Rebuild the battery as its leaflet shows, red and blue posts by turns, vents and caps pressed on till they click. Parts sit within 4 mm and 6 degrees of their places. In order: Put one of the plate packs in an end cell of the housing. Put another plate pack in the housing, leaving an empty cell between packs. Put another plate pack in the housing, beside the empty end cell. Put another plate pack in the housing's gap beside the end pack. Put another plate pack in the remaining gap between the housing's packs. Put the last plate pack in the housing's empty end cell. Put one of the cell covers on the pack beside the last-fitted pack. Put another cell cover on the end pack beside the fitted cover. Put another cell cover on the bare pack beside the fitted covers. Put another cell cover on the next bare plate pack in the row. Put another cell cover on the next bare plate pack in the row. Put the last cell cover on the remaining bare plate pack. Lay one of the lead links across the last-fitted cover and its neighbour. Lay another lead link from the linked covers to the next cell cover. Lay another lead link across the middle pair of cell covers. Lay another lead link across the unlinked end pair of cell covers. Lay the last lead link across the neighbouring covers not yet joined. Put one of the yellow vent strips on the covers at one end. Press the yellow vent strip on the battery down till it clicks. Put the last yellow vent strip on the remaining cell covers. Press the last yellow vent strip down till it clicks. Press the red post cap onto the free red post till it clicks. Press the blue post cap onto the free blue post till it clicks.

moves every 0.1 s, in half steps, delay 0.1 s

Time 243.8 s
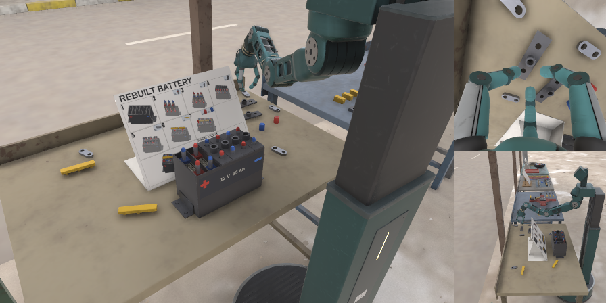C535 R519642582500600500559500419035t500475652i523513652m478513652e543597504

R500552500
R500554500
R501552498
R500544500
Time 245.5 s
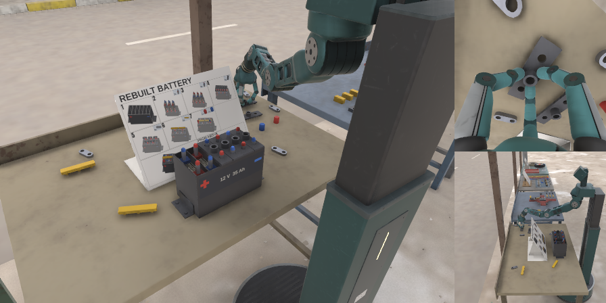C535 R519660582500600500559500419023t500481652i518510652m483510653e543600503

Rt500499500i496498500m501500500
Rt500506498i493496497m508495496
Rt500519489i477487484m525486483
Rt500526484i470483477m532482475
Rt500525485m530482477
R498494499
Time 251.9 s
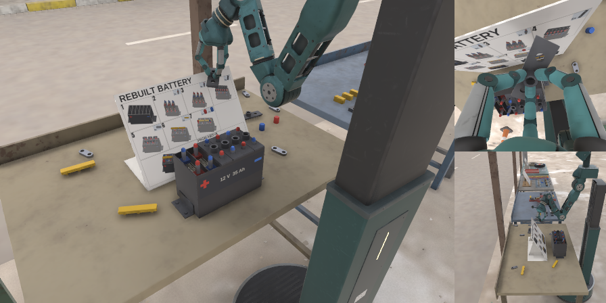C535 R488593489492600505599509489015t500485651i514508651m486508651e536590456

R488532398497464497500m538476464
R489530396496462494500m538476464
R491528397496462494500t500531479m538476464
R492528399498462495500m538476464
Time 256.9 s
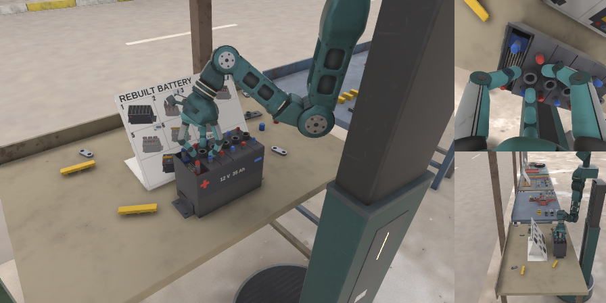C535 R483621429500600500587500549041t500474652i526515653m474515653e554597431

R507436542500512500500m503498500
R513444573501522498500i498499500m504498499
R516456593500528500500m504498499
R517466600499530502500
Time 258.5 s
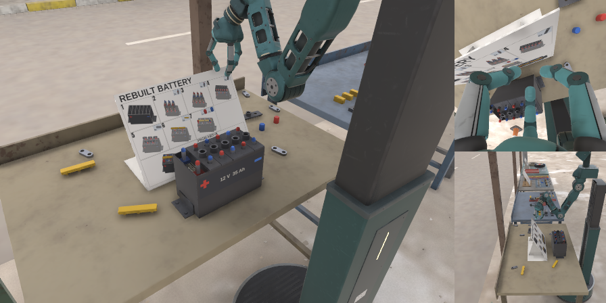C535 R498593507494600503595507471035t500474652i523513653m478513652e539589462

R534492601501530498500
R535502599501530498500
R536524591501530498500
R535548579499530497500
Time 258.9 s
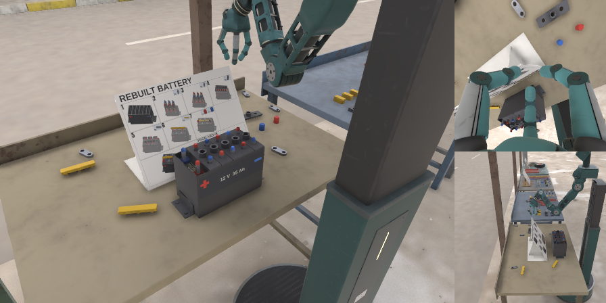C535 R506592528496600503587505451035t500474652i523513653m478513652e540583474

R532570565499530497500
R529584555501528498500
R529594546501526498500
R527598539501524498500
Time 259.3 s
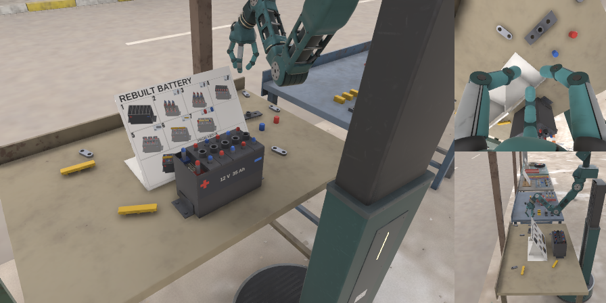C535 R513608542498600501574502433035t500474652i523513653m478513652e544583475

R525600534501524498500
R524600531501524498500
R521594528501522498500
R519584523501518498500
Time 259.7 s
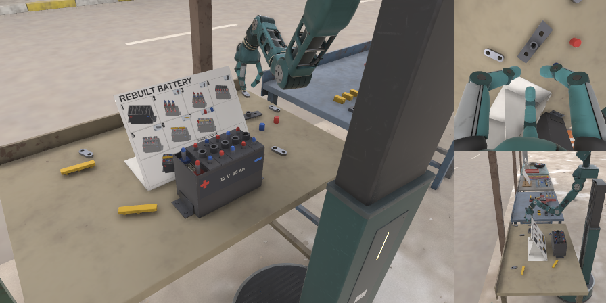C535 R519628550500600500561500421035t500474652i523513653m478513652e547585473

R514566519500514500500
R510550513500510500500
R506528507
R501510503502502501500
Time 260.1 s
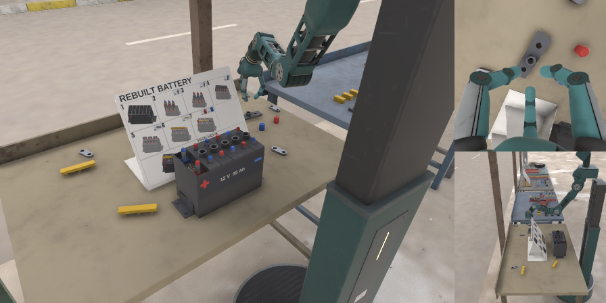C535 R522641553500600499553499415035t500474652i523513653m478513652e547584475

R498500499
hold
hold
hold
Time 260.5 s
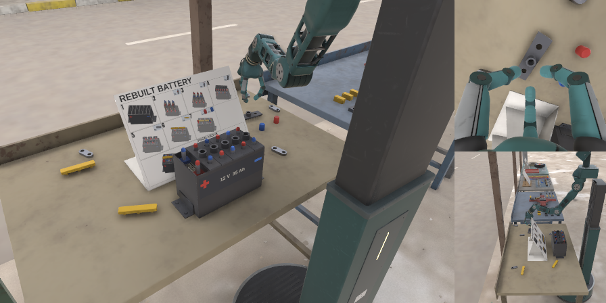C535 R522642554500600500553500415035t500474652i523513653m478513652e547584475

R500518500
R501536498
R501550498501502498500
R501556498
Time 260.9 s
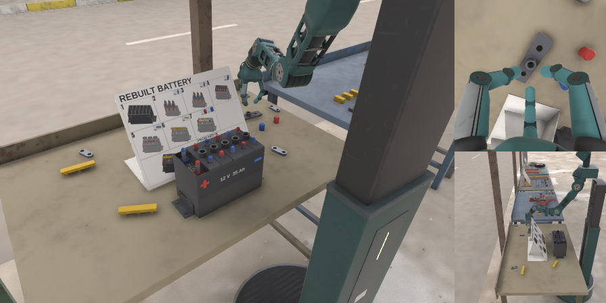C535 R522647553500600500553500415035t500474652i523513653m478513652e547584475

R501554498
R500544500
R502532501
R500522500
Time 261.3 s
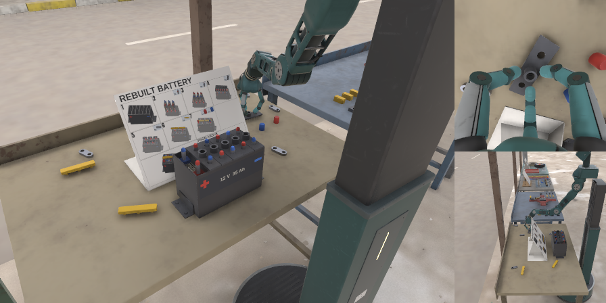C535 R522657553501600500552500415035t500474652i523513653m478513652e547583476

R500510500
R500502500
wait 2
Rt500505500i495497500m504498500
hold
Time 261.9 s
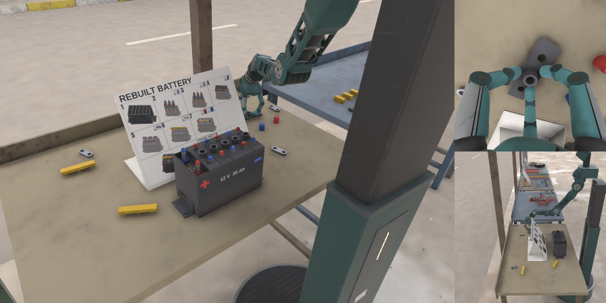C535 R522660553501600500552500415035t500474652i523513653m478513652e547583477

Rt500505500m504497500
Rt500505500i495497500m504497500
Rt500505500i495497500m504497500
Rt500505500i495497500m504497500
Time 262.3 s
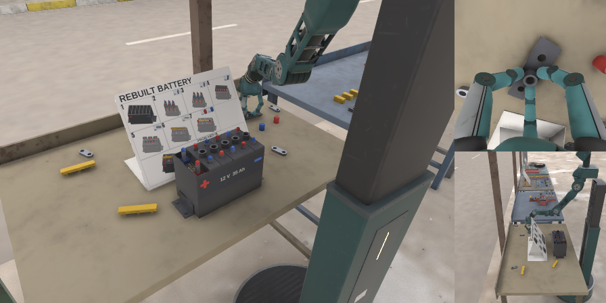C535 R522660553501600500552500415024t500480652i518510653m482510653e547583477

Rt500500499i499499500m502499500
Rt500513493i483490489m517490490
Rt500526484i468482475m532482476
Rt500534477i459476461m540477462
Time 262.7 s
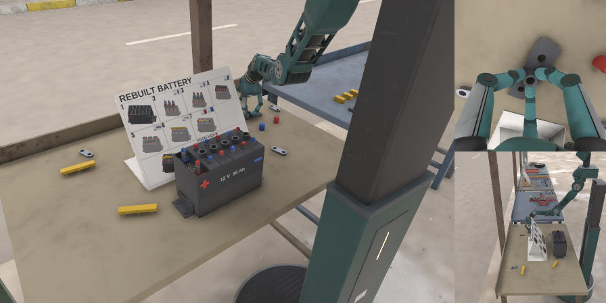C535 R522660553501600500552500415018t500483652i515508652m485509652e547583477

R500492500i461477464
R500478500t500530479i461477464
R500460500m540477462
R498440499
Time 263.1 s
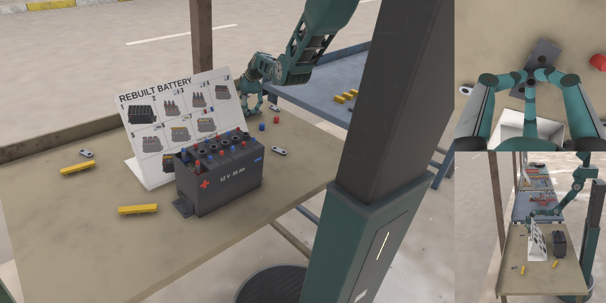C535 R522656553501600501552500415015t500486650i514508651m484509652e547583476

R492420499
R486402498499498502500
R476394495499494502500
R466396493498492499500
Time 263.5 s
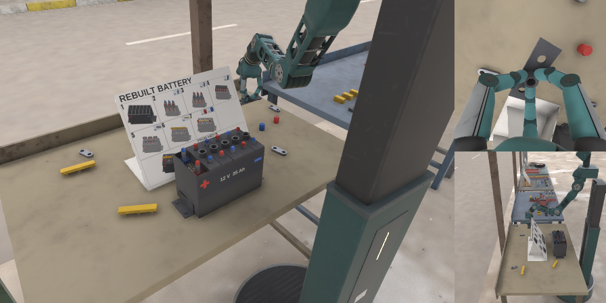C535 R520638553500600501553501415015t500486650i514508651m484509652e547585474

R456398491497492501500
R451400488499490502500
R446404484499488502500
R444406479499488502500
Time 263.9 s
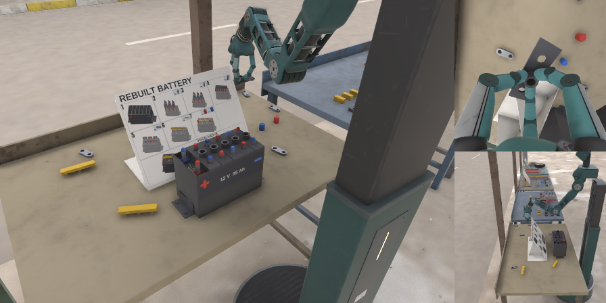C535 R511616551499600501559501419015t500486650i514508651m484509652e543582477

R443408475499486502500t500529481i460479464m541477462
R444412468499484502500i460479464
R445420454499480502500i460479464m541477461
R450428436499476502500i460479464m541477461
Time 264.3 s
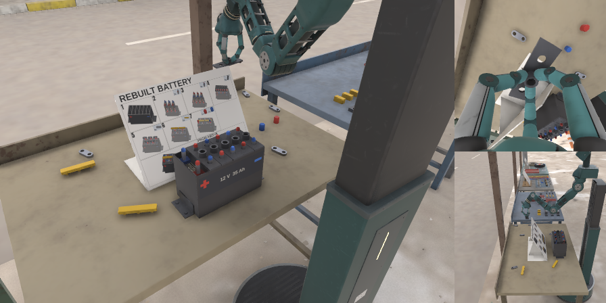C535 R498597544497600501567503426015t500486650i514508651m484509652e536577481

R458444418500474500500i460479464m541477461
R466462404502472501500i460479464m541477461
R473482396502472501500i460479464m541477461
R479496392502470501500i460479464m541477461
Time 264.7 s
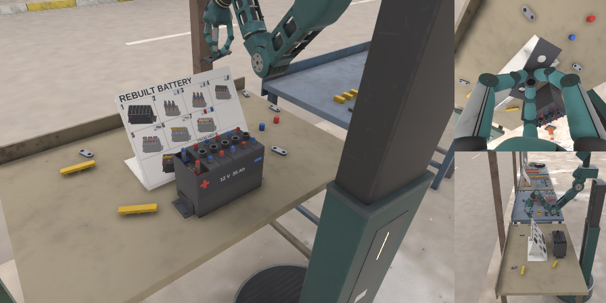C535 R490586526496600502581504441015t500486650i514508651m484509652e530577478

R482506391502468501500i460479464m541477461
R485514390502468501500i460480464m541477461
R484520392500468500500i460480464m541477461
R483526394500466500500t500528481i460480463m541477460
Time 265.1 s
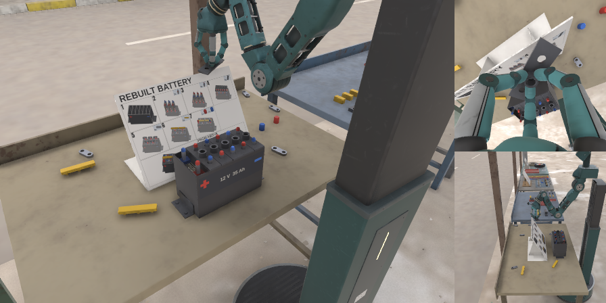C535 R486588503495600504592506461015t500486650i514508651m484509652e530584466

R485532394500464500500i460480463m542478460
R484532396498462499500i460480463m542478460
R485530399497462497500i460480464m542478461
R486530401497462497500i460480463m542478460
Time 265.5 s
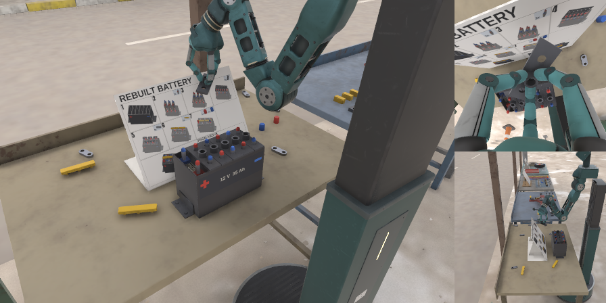C535 R482594480495600503599506487015t500486650i514508651m485509652e533590453

R486530401497462497500i460480463m542478460
R486528401497462497500i460480464m542478460
R488528404497462497500i460480464m542478460
R488528404497462497500i459480464m542478460
